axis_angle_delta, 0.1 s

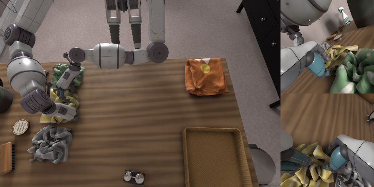R 750 -272 813, -12 -46 -88, 23 85 -47, 34, tips 21 31 153, 30 85 155, 6 85 155. L 629 -287 811, 34 -15 -93, -84 39 -37, 33, tips 21 -32 153, 30 -85 154, 6 -86 155. Base. Camera 1000 196 1641, -41 -6 -91, -1 100 -6

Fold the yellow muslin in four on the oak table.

right position: 0.0 -0.1 -0.2; gripper: 3.4; thumb: 0.0 0.0 0.0; index: 0.0 0.0 0.0; middle: 0.0 0.0 0.0
left position: 0.1 0.0 -0.2; rotation: -0.22 -0.95 0.24 0.1; gripper: 3.5; thumb: 0.1 0.2 0.0; index: 0.0 0.0 0.0; middle: -0.1 -0.1 0.0
base: 0.0 0.0 0.0
